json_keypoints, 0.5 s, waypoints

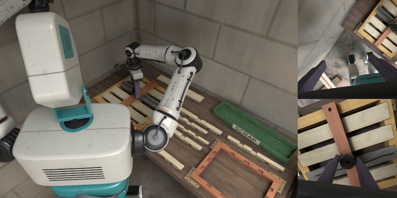R 493 -170 70, 0 0 -100, 95 31 0, 49. L 414 149 365, 0 0 -100, 0 -100 0, 128. Base. Camera -392 -208 858, 72 -3 -69, -4 -100 -1
{"right": {"points": [492.4, -170.1, 190.0, 459.9, -180.5, 69.9, 525.3, -159.5, 70.1]}, "left": {"points": [414.5, 149.3, 484.7, 414.5, 75.2, 364.7, 414.5, 223.2, 364.6]}, "base": [0.0, 0.0, 0.000]}

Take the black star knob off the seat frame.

{"right": {"points": [492.8, -169.6, 190.2, 480.9, -170.9, 70.2, 505.0, -168.3, 70.2]}, "left": {"points": [414.5, 149.1, 484.7, 414.5, 75.0, 364.8, 414.5, 223.0, 364.7]}}
